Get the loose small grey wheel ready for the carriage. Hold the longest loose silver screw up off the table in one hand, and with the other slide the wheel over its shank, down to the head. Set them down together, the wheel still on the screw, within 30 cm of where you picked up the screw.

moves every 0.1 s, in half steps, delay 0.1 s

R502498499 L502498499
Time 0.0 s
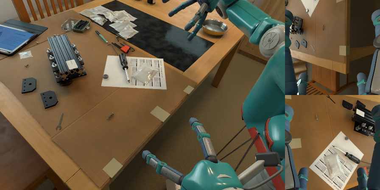C547 R531567388428564473483521596126t500427623i572500623m500572623r428500623e594577454 L524584288484564575597524501126t500573623i573500623m500427623r427500623e553591192

Le503486490
Le507466478
Le509450473
Le511446472
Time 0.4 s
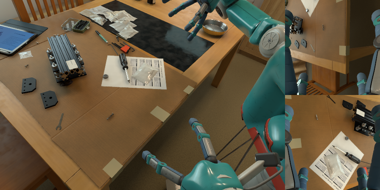C547 R531567388428564473483521596126t500427623i572500623m500572623r428500623e594577454 L524584288484564575597524501126t500573623i573500623m500427623r427500623e554585188

R501498502t500507500i494500500m500494500r506500500 L501496502t500493500i493500500m500507500r507500500e509456479
R494502502502498499500t500512500i488500500m500488500r512500500 L498498507503498497500t500488500i488500500m500512500r512500500e502478495
R489508504505498496500t500511500 L497502514506494493500t500488500i488500500m500512500r512500500
R481516507506496493500t500509499i490500499m500490499r510500499 L494506524508490488500t500491500i489500500m500511500r511500500
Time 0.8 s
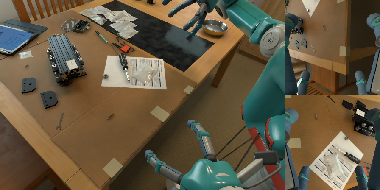C547 R530568388429565474482519596111t500438624i562500624m500562624r438500624e594576454 L523584290484563576598521503111t500562623i562500624m500438624r438500624e555579186

R476522509508494493500t500506500i490500500m500490500r510500500 L493508533511488483500t500494500i489500500m500511500r511500500
R468528512511494490500t500505500i489500500m500489500r511500500 L490510542514486480500t500495500i489500500m500511500r511500500
R461534515514492486500t500505500i488500500m500488500r512500500 L487512545518482479500t500495500i489500500m500511500r511500500
R454538515516490486500t500506500i489500500m500489500r511500500 L488512547519482476500t500494500i489500500m500511500r511500500
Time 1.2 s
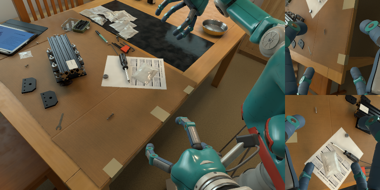C547 R523574391436573476479514597092t500445623i551500623m500551623r449500623e593573454 L521586298484557580599506515091t500555624i550500623m500450623r450500623e551583192

R452542515516490486500t500507500i489500500m500489500r511500500 L488514547519482476500t500493500i489500500m500511500r511500500
R451544518516490486500t500508500i488500500m500488500r512500500 L488514549519482476500t500492500i488500500m500512500r512500500
R451544518515488484500t500509500i488500500m500488500r512500500 L488512547518482474500t500491500i488500500m500512500r512500500
R451544516515488484500t500509500i488500500m500488500r512500500 L486512550518484474500t500491500i489500500m500511500r511500500
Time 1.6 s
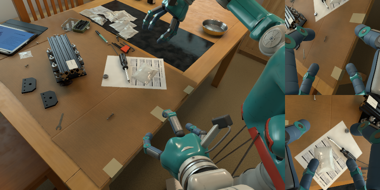C547 R513584395447582480472505596070t500454623i538500623m500538623r462500623e589567453 L518590309483549586595485527070t500546624i537500624m500463624r463500624e548590199

R451544516513488484500t500510500i495500500m500495500r505500500 L486514550516486475500t500490500i494500500m500506500r506500500
R451546516513488483500t500512500i494500500m500494500r506500500 L488514547518486474500t500488500i495500500m500505500r505500500
R452546515513488483500t500512500i496500500m500496500r504500500 L488512547518486474500t500498499i495500499m500505499r505500499
R452544515513486484500t500504499i492500498m500492498r508500498 L488512547518486474500t500491497i485500495m500515495r515500495
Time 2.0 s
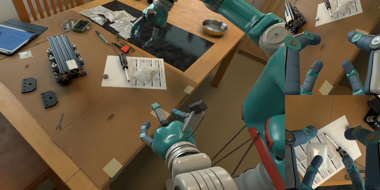C547 R502595398459590484464500593050t500467623i530500623m500530623r470500623e577572448 L515593319483541590587463533051t500534624i530500623m500470623r470500623e546597207

R451544518513486484500t500502500i498500500m500498500r502500500 L488512549518486474500t500497499i499500499m500501499r501500499
R451544518513488483500t500505499i494500498m500494498r506500498 L488514549517488472500t500491498i492500497m500508497r508500497
R451544516513488483500t500513497i486500495m500486495r514500495 L488514549517490472500t500501501i507500502m500493502r493500502
R452544515513486483500t500501500i501500500m500501500r499500500 L488512547519490472500t500499501
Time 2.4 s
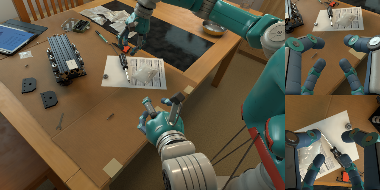C547 R491605402473596489454497589036t500473622i523500622m500523622r477500622e565577442 L512596330483532593574442534038t500529622i523500621m500477621r477500621e546604217

R453544517511486483500t500499501 L488512547519490472500
R453542517510486481500 L488512547517492472500e500520540
R452544515510486481500 L488512549517492472500e501516542
R454544515509486484500i502500501m500502501r498500501 L488512549519492472500e504522545
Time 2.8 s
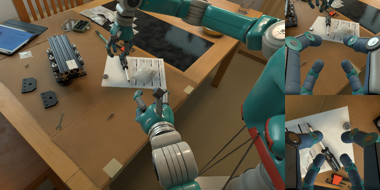C547 R481615406488599495444497583041t500472623i527500623m500527623r473500623e554580432 L509599340483523596557423529045t500529623i529500623m500471623r471500623e546609226

R459542515508488486500 L488514549519492472500e510526550
R464542513506490487500 L488514549517494470500e511526552
R472540510505492490500 L488512547517494470500e511522553
R481542507504494492500 L488512547519496472500
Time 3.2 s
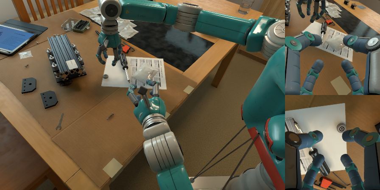C547 R473625409498600498438500578042t500472623i528500623m500528623r472500623e545581422 L506602351483514597537409520045t500529623i529500623m500471623r471500623e548614237

R489538506503496497500 L488510549519496472500
R496536501 L488512549517496470500
R500532500 L489512547517498472500
R500524500 L490510538515498477500
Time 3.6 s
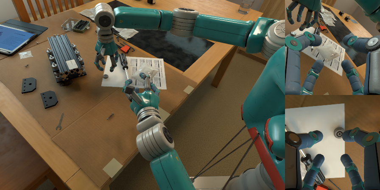C547 R471633409500600500436500577042t500472623i528500623m500528623r472500623e543584419 L503605361483505598516402507045t500529623i529500623m500471623r471500623e551617249

R503518501 L492508531512498481500
R502512499 L495504521508498486500
R502506499 L499502513504500494500
L500498506503500497500
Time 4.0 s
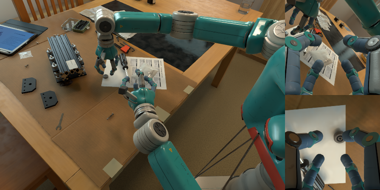C547 R471636409500600500436500577042t500472623i528500623m500528623r472500623e543585419 L502606366482500598506400501045t500529623i529500623m500471623r471500623e554618256

hold
hold
hold
hold
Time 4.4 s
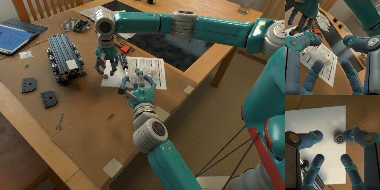C547 R471636409500600500436500577042t500472623i528500623m500528623r472500623e543586419 L502607367482500598505400500045t500529623i529500623m500471623r471500623e554618257

L504496499
R503494501 L504494499
hold
hold
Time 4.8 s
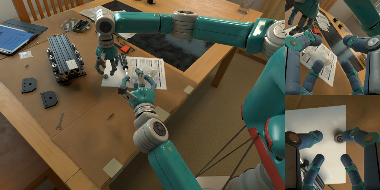C547 R471636410500600500436500577042t500472623i528500623m500528623r472500623e544585419 L502606367482500598505400501045t500529623i529500623m500471623r471500623e554618256

R502496499
hold
R498498501t500502499i497500499m500497499r503500499 L502496499
R492502503t500506498i492500497m500492497r508500497
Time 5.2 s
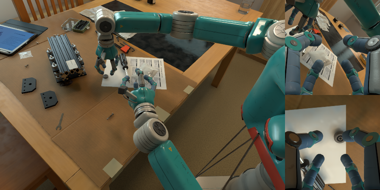C547 R471636410500600500436500577041t500473623i527500623m500527623r473500623e543585419 L502606367482500598505400501045t500529623i529500623m500471623r471500623e554618256

R489508504t500502499i498500499m500498499r502500499
R489512504502500499500t500504499i495500498m500495498r505500498
R491518503t500498502i503500502m500503502r497500502
R496520501500500500500t500498502
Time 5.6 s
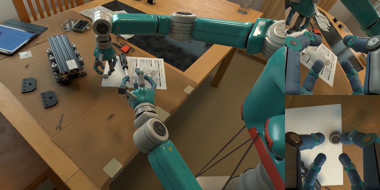C547 R469639410500600500436500577033t500477622i523500621m500523621r477500621e541586415 L502606367482500598505400501045t500529623i529500623m500471623r471500623e554618256

R500518500t500498501
R502514499
R502508499
hold
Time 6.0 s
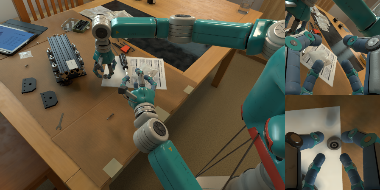C547 R468643410500600500436500577037t500475623i526500623m500526623r474500623e541587414 L502606366482500598505400501045t500529623i529500623m500471623r471500623e554618256

hold
hold
R501498502
R498506507
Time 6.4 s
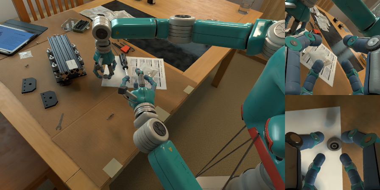C547 R468643411500600500436500577037t500475623i526500623m500526623r474500623e541587414 L502606367482500598505400501045t500529623i529500623m500471623r471500623e554618256

R496512508
R498512507
R500510504
R501510502
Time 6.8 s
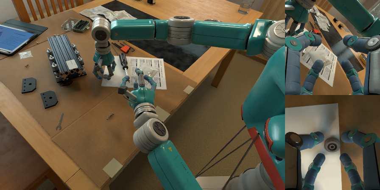C547 R468646412500600500436500577038t500475623i526500623m500526623r474500623e540588412 L502606367482500598505400501045t500529623i529500623m500471623r471500623e554618256

R502508499
R502506499
hold
hold
hold
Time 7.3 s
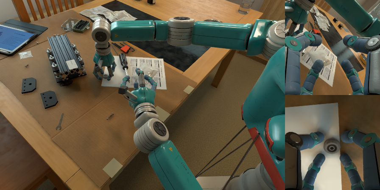C547 R468647412500600500436500577037t500475623i526500623m500526623r474500623e540588412 L502606366482500598505400501045t500529623i529500623m500471623r471500623e554618256

Rt500505500i495500500m500495500r505500500
R502504499
R502502499t500505500i494500500m500494500
Rt500506500i494500500m500494500r506500500
Rt500506500i494500500m500494500
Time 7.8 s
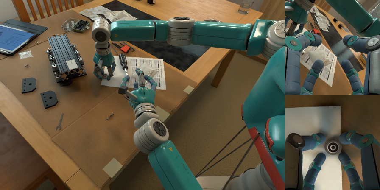C547 R468647412500600500436500577030t500478624i521500623m500522624r477500623e540588412 L502606366482500598505400501045t500529623i529500623m500471623r471500623e554618256

R502502499t500506500i494500500m500493500r506500500
R502502499t500505499i496500500m500492499r506500500
Rt500501499i500500499m500492499r506500500
Rm500492498r506500499
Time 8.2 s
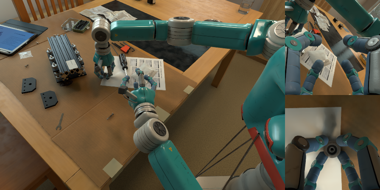C547 R467646412500600500436499577021t500483624i516500624m500518624r483500624e540588412 L502606367482500598505400501045t500529623i529500623m500471623r471500623e554618256

Rm500492499r501500499
Rm500494499
R504500499t500506498i491500497m500490496r509500496
Rt500511495i484500493m500484491r517500492
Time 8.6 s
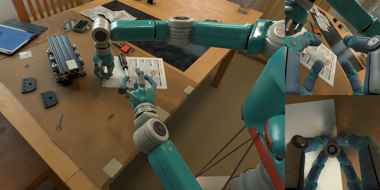C547 R467646412500600500436499577020t500482623i518500623m500515625r483500623e540588412 L502606366482500598505400501045t500529623i529500623m500471623r471500623e554618256

Rt500515492i479500489m500479486r522500488
R503500501m500480487
Rt500510495i485500492m500487492r513500493
Rt500508496i489500494m500492496r507500496
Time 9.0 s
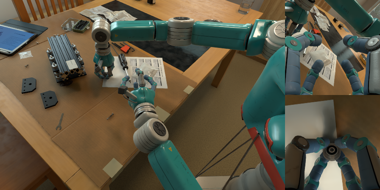C547 R468647412500600500436500577009t500485622i514500622m500508620r492500620e540588412 L502606367482500598505400501045t500529623i529500623m500471623r471500623e554618256

hold
R502498499
Rt500506497i490500495m500494497r506500497
Rt500500499i499500498m500503500r497500500
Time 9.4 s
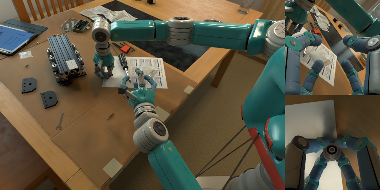C547 R468647412500600500436500577010t500485622i514500622m500508620r492500620e540588412 L502606367482500598505400501045t500529623i529500623m500471623r471500623e554618256

Rt500492501i508500501m500514502r486500503
Rt500490501i511500501m500517502r483500503
Rt500489502i512500502m500516503r484500503
Rt500490501i508500501m500509501r490500501
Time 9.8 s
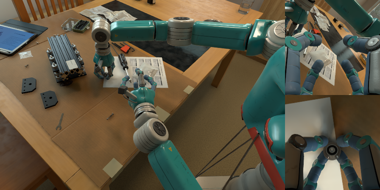C547 R468647412500600500436500577028t500479622i521500622m500520622r481500622e540588412 L502606366482500598505400501045t500529623i529500623m500471623r471500623e554618256

Rt500493501m500503501r493500501
Rt500495501r495500501
R503498501m500501501r496500501
Rt500502499i496500499m500497499r503500499
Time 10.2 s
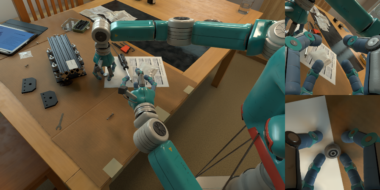C547 R467647412500600500436500577040t500472623i526500623m500525623r474500623e540588412 L502606366482500598505400501045t500529623i529500623m500471623r471500623e554618256

R503496501t500507498i490500497m500491497r509500497
Rt500509497i488500496m500488495r512500496
Rr510500497
R500494500t500497501i506500502m500507502r494500502
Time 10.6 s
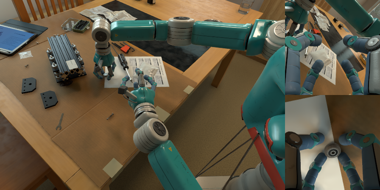C547 R468647412500600500436500577025t500478621i518500620m500517620r482500620e540588412 L502606367482500598505400501045t500529623i529500623m500471623r471500623e554618256

Rt500495502i510500503r490500503
Ri510500503m500511503r490500503
Rt500498501i505500501m500505501r495500501
R502496499i501500501r499500501
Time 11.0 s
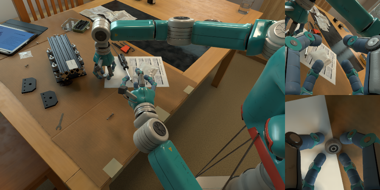C547 R467646412500600500436500577037t500475623i526500623m500525623r474500623e540588412 L502606367482500598505400501045t500529623i529500623m500471623r471500623e554618256

hold
Rr501500500
hold
R500498500499500498500t500502500i496500499m500498500r504500499
R498498501499500492500t500505498i491500497m500492498r509500497
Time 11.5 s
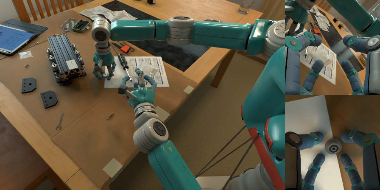C547 R467646412501600500436500577038t500475623i525500624m500526623r475500623e540588411 L502606367482500598505400501045t500529623i529500623m500471623r471500623e554618256

R498498501500500487500t500501500i497500499m500498500r503500499
R501498497500500487500i502500500r498500500
R504496500501500491500m500503501e474474429
R504496500r497500501
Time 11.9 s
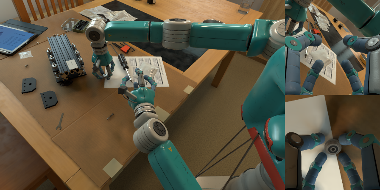C547 R467646412509600499437506577034t500476623i523500622m500523622r477500622e533583397 L502606366482500598505400501045t500529623i529500623m500471623r471500623e554618256

Rm500502501
hold
Rt500503500i497500500m500497500r503500500
Rt500504500i496500500m500496500r504500500
Rt500504500m500495500r504500500
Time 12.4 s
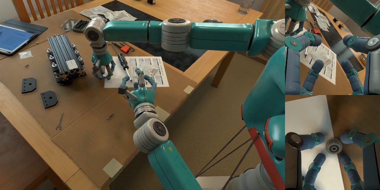C547 R467646412509600500437506577033t500477623i524500623m500523623r477500623e533582396 L502606366482500598505400501045t500529623i529500623m500471623r471500623e554618256

Rt500504500i496500500m500496500r504500500
Rt500504500i496500500m500496500r504500500
Rt500504500i496500500m500496500r504500500
Rt500504500i496500500m500496500r504500500
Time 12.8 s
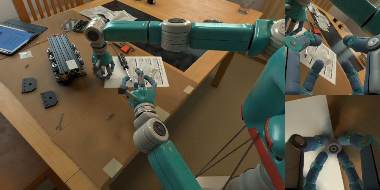C547 R467646412509600500437506577023t500482623i519500623m500519623r481500623e533582396 L502606367482500598505400501045t500529623i529500623m500471623r471500623e554618256

Rt500501500i496500500m500495500r504500500
Rt500499500i501500500m500501500r505500500
Rt500502499i498500499m500498499r501500499
Rt500506498i493500497m500493497r506500497
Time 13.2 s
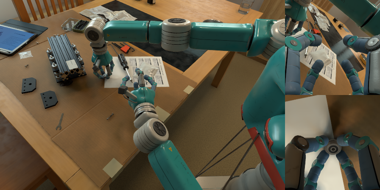C547 R467646412509600500437506577022t500482623i518500623m500518624r484500624e533582396 L502606367482500598505400501045t500529623i529500623m500471623r471500623e554618256

Ri492500497m500492497r507500497
Rt500504498i494500497m500493497r506500497
Rt500504498
hold
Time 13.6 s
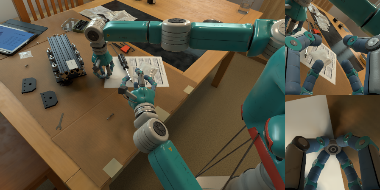C547 R467646412509600500437506577019t500484623i517500623m500517623r485500623e533582396 L502606367482500598505400501045t500529623i529500623m500471623r471500623e554618256

Ri494500498
hold
hold
Rt500505498m500493497
Ri493500497
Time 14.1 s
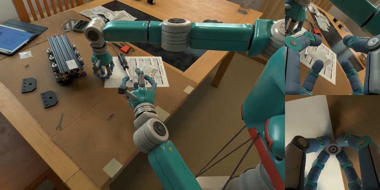C547 R467646412509600500437506577019t500484623i517500623m500517623r485500622e533582396 L502606367482500598505400501045t500529623i529500623m500471623r471500623e554618256

R502496499
R500494500e498494490
R500490500m500492497r506500497e498496494
R500486500e500494506
R503484501i492500497e507498525
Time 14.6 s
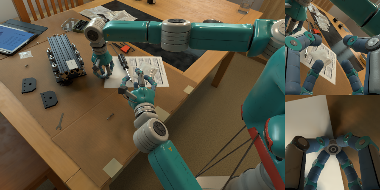C547 R467645412509600500437506577019t500484623i517500623m500516623r485500622e532582396 L502606366482500598505400501045t500529623i529500623m500471623r471500623e554618256

R504482500t500506498e513502540
R505482502m499492496
R505486502t500506497
R504490499
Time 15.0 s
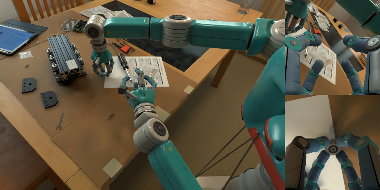C547 R468643412509600500437506577019t500484623i517500623m500516623r485500622e534582402 L502606367482500598505400501045t500529623i529500623m500471623r471500623e554618256

hold
R502496499
hold
hold
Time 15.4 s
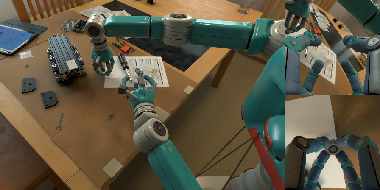C547 R468642412509600500437506577018t500484623i517500623m500516623r485500622e535582403 L502606367482500598505400501045t500529623i529500623m500471623r471500623e554618256

R502490499
R504482499
R510472498498502501500
R515464499496502500500
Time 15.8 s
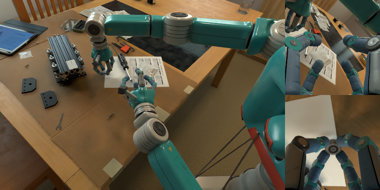C547 R469639412509600499437506577018t500484623i517500623m500516623r485500622e536581407 L502606366482500598505400501045t500529623i529500623m500471623r471500623e554618256

R516458496493506498500i492501496m499491496
R516458492488512496500
R519464489481516494500i492501496m499491496
R519472489476520494500i492501497m499491496r506501498
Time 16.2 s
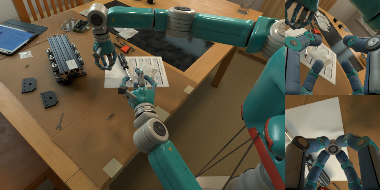C547 R472631410511599490443515581018t500484623i517500623m500516623r485500622e538579412 L502606366482500598505400501045t500529623i529500623m500471623r471500623e554618256

R519478489476524492500i492501497m499491496r506501498
R519480489474524488500i492501497m499491496r506501498
R520480486472524489500i492501496m499491496r506501497
R520482486472524487500i492501496m498491496r507501497
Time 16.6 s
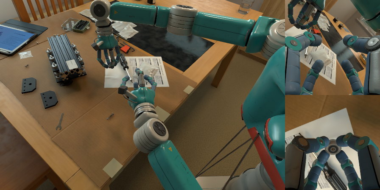C547 R476627407515594469460534585018t500484623i517500623m500516623r484500623e540579415 L502606366482500598505400501045t500529623i529500623m500471623r471500623e554618256

R521482488474524486500i492501496m498491496r507501497
R519480487475522486500i493501496m498491496r506501497
R519480487475522484500i493501497m498491496r506501497
R521482488474522482500i493501497m498491496r506501497
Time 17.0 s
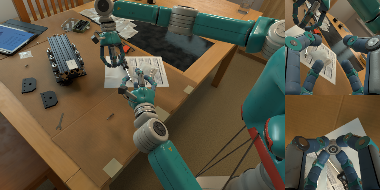C547 R480623404517584449479554582018t500484623i517500622m500516623r485500623e542581418 L502606367482500598505400501045t500529623i529500623m500471623r471500623e554618256

R521482488474520482500i493501497m498491496r506501497
R520482486474520482500i492501497m498491496r506501498
R520482486473518480500i492501497m498491496r506501498
R519482487475518479500i492501497m498491496r506501498
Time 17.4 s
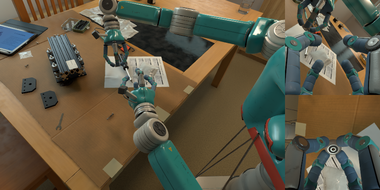C547 R484620401520570431500570571018t500484623i517500623m500516623r484500623e544584420 L502606367482500598505400501045t500529623i529500623m500471623r471500623e554618256

R519480487475518479500i493501497m498491496r507501497
R520482486475516477500i493501497m498491496r507501497
R520482486474514476500i493501497m498491496r507501497
R520482484474514476500i493501497m498491496r507501497
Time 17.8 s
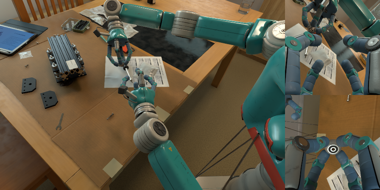C547 R488616397521553417521580556018t500484623i517500623m500516623r485500623e547588423 L502606367482500598505400501045t500529623i529500623m500471623r471500623e554618256

R520482486476514475500i493501497m498491496r507501497
R521482488476512475500i493501497m498491496r507501497
R520482486474510476500i493501497m498491496r507501497
R520482484474510476500i493501497m498491496r507501497
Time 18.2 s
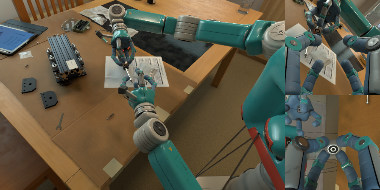C547 R492612394521532408540583538018t500484623i517500623m500516623r485500623e551594426 L502606366482500598505400501045t500529623i529500623m500471623r471500623e554618256

R519482487475508473500i493501497m498491496r507501497
R520482486475508473500i493501497m498491496r507501497
R519484482476506475500i493501497m498491496r507501497
R520488478479504478500i493501497m498491496r507501497
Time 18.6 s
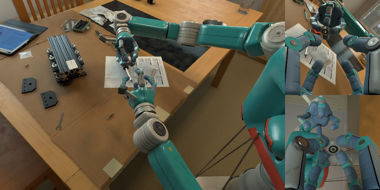C547 R495609390519511403558579521018t500484623i517500623m500516623r485500623e556601428 L502606367482500598505400501045t500529623i529500623m500471623r471500623e554618256

R517492470483504483500i493501497m498491496r507501497
R516498462487502488500i493501497m498491496r507501497
R514502458i493501497m498491496r507501497
R510504458i493501497m498491496r507501497
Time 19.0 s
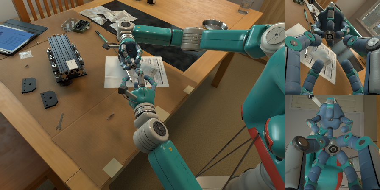C547 R498608383519500402566574513018t500484623i517500623m500516623r485500623e561607429 L502606367482500598505400501045t500529623i529500623m500471623r471500623e554618256

R507504467500502500500i493501497m498491496r507501497
R505504479i493501497m498490496r507501497
R504500488i493501497m498490496r507501497
Ri493501497m498491496r507501497
